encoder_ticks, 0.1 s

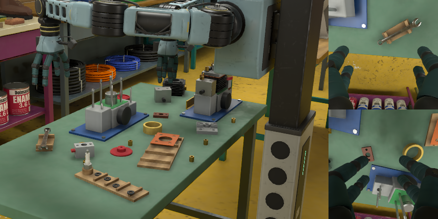R joints 90 36 -95 123 87 -86 -16, 353 -72 170, -1 0 -100, -24 97 0, 47, tips 19 -30 131, 19 32 131, -19 32 131, -19 -32 131. L joints 94 35 -95 62 -86 89 121, 597 261 209, 0 0 -100, -7 100 0, 106, tips 19 61 131, 19 -61 131, -19 -61 131, -19 62 131. Torso joints 711. Base. Camera -411 1529 648, 41 -85 -32, -90 -44 3
3071,2457,964,3450,3040,1074,1862,47,19,-30,131,19,32,131,-19,32,131,-19,-32,131,3120,2449,965,2756,1070,3060,3420,106,19,61,131,19,-61,131,-19,-61,131,-19,62,131,711,0,0,2048

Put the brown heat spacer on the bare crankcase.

3019,2493,907,3409,2957,1133,1751,31,19,-26,130,19,26,130,-19,26,130,-19,-26,130,3118,2449,966,2755,1069,3060,3420,106,19,61,131,19,-61,131,-19,-60,131,-19,61,131,711,0,0,2048
